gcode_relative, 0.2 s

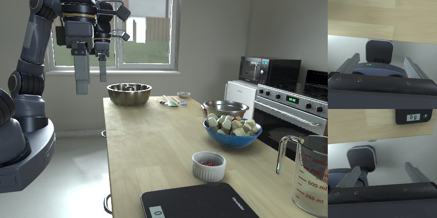R 332 -393 256, 0 0 -100, 0 -100 0, 110. L 377 -21 218, 0 0 -100, 0 -100 0, 110. Camera 365 -919 344, 26 93 -27, 97 -26 3

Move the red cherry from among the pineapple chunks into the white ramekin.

T1 G91 G1 X-0.4 Y-0.1 Z0.1 A0.0 B0.0 C0.0 S70.0
T2 G91 G1 X-0.5 Y0.0 Z0.3
